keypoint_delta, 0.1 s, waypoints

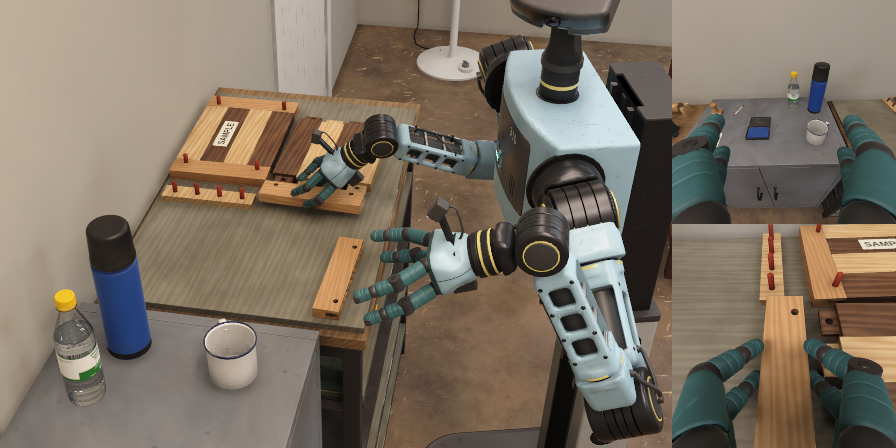R -75 1165 1664, -70 69 16, 22 0 97, 38, tips 19 -27 131, 19 27 131, -19 29 131, -19 -29 131. L 46 815 967, -91 38 17, 19 4 98, 112, tips 19 66 131, 19 -66 131, -19 -66 131, -19 66 131. Base. Camera 1222, -1 60 80, 100 1 0

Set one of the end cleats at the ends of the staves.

R501514498502499505499499496t500500500i500500500m500461484r500538483 L500500500500500500500500500 B500500500
